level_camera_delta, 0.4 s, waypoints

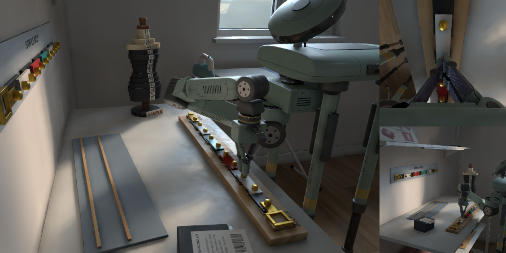R 172 450 813, 0 100 -1, -96 0 -28, 0. Base. Camera 514, 1 37 93, 100 -2 0

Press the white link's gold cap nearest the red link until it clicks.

R499503499500500500501 B500500500
